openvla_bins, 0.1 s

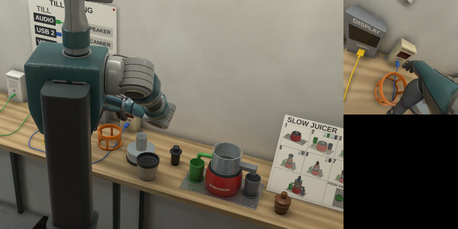R -266 36 2058, -6 85 53, 69 -35 64, 96, tips 15 -19 119, 21 113 120, 4 114 121, -13 114 118, -28 109 99. Base. Camera 1989, 6 -85 -52

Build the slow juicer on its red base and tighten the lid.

128 131 130 128 128 128 255 128 128 128 128 128 128 128 128 128 128 128 128 128 128 128 128 128 128
